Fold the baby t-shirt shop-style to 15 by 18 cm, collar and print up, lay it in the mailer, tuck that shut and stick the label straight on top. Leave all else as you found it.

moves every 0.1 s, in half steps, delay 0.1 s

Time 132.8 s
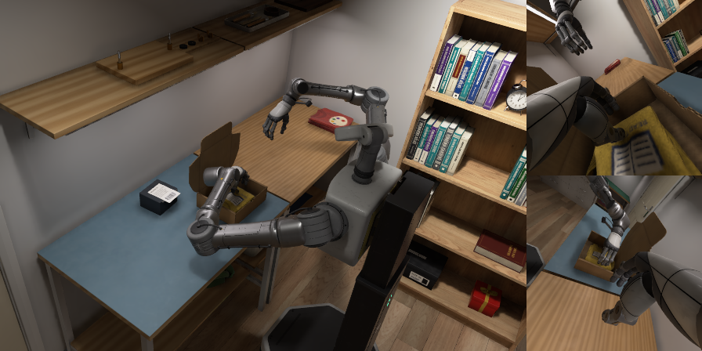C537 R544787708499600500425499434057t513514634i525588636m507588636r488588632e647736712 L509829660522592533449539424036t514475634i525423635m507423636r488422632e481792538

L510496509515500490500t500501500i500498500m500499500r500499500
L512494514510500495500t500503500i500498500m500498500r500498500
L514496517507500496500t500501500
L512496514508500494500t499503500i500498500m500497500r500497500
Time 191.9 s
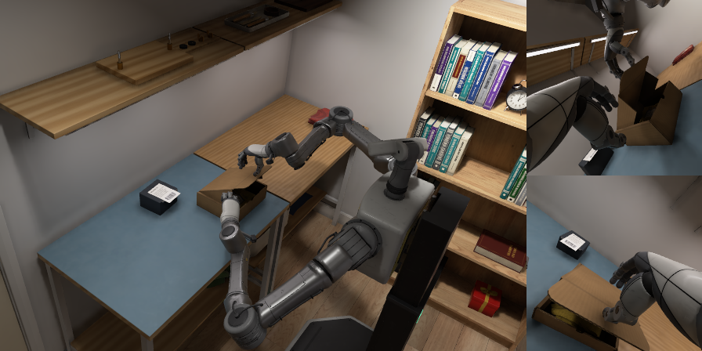C537 R515790640486598510417482554049t513518634i525583635m506584635r489584631e608748684 L498808596483569570501571430055t513485634i525414635m507413635r489413631e519797458

L475496505504504466500t500501500i500499500m500499500r500499500
L477498506505504468500t499504500i500496500m500496500r500496500
L477498506505504468500t500501500i500499500m500499500r500499500
Rt500500501 L479500506505504468500t499504500i500496500m500496500r500496500
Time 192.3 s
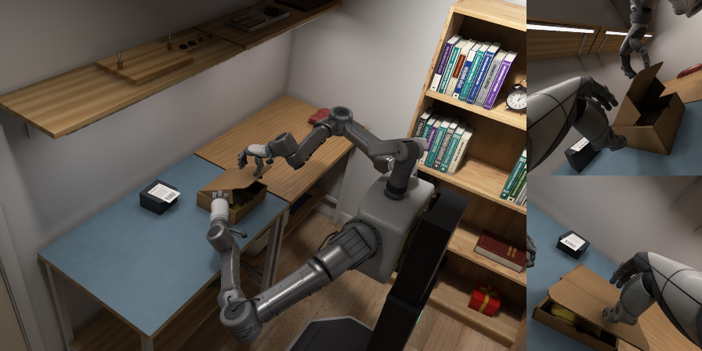C537 R515790640486598510417482554049t513518634i525583635m506584635r489584631e608748684 L493808598503568573516572432061t512488634i525410635m507410635r488410631e516793460

L483500509505504470500t500501500i500499500m500499500r500499500
L486502512505504470500t499504500i500496500m500496500r500496500
L487502517505504470500t500501500i500499500m500499500r500499500
L487504521505504470500t499504500i500496500m500496500r500496500
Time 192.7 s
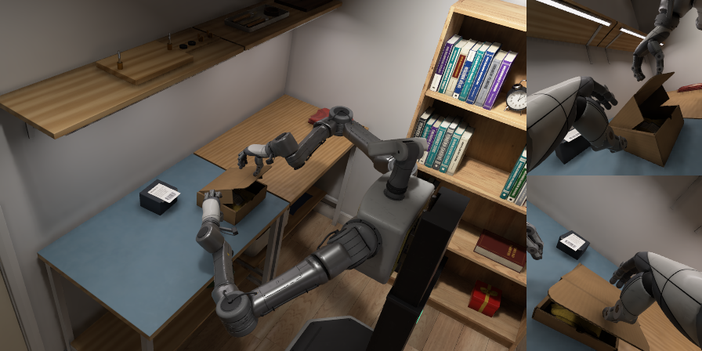C537 R515790640486598510417482554048t513519634i525583635m506584635r489584631e608748684 L489808600521563575531569434067t512490634i525407635m507407635r488407631e512789463

L489504524505504470500t500501500i500499500m500499500r500499500
L490506526503504470500t499505500i500496500m500496500r500496500
Rt500499499 L491508529503502470500t500502500i500499500m500499500r500499500
L493508531505502470500t499505500i500496500m500495500r500495500e489512545
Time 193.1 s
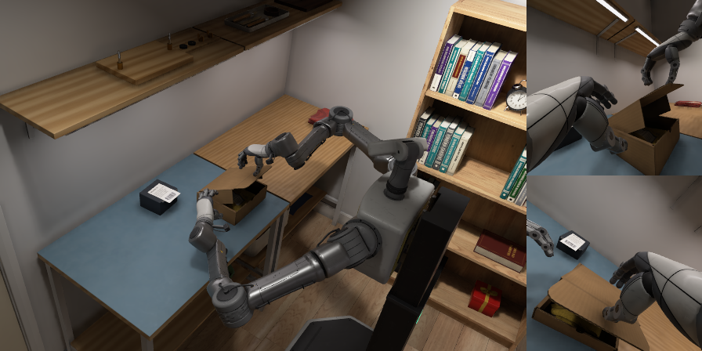C537 R515790640486598510417483554048t513519634i525583635m506584635r489584631e608748684 L487809604537553576544563435073t511493634i525404635m507404635r488404631e509787470

L492508533505504470500t500502500i500498500m500498500r500498500e490514547
L494510534505504468500t499505500i500495500m500495500r500495500e490510549
L494510534505504470500t499506499i500493500m500493500r500493500e490508549
Rt500500501 L498506522504502480500t499506500e494506536
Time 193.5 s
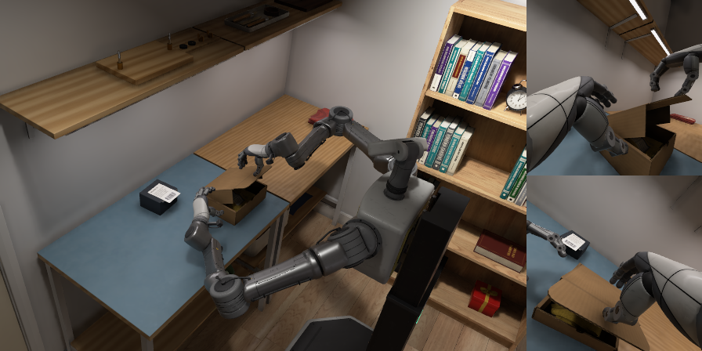C537 R515790640486598510417482554049t513518633i525583635m506584635r489584631e608748684 L485811612550540577555553436081t511498634i525400636m507400635r488400631e506789479

L501500511i500496500e497502518
Lt500502500e498500506
hold
hold
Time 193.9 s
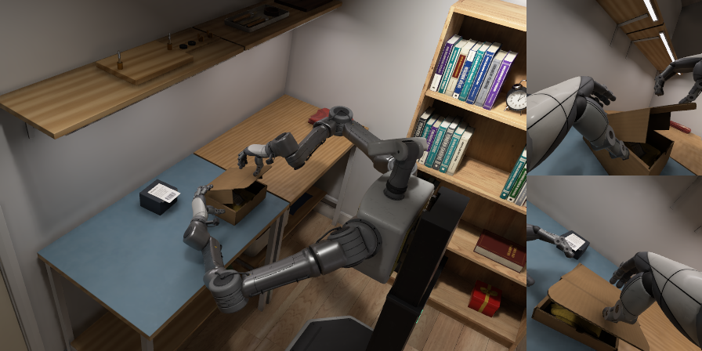C537 R515790640486598510417483554048t513519634i525583635m506584635r489584631e608748684 L484812615554534577559549437094t510504634i525394636m507394635r488393631e506790483

L509500511
Rt500499500 L520504523
L524506530
L524506530
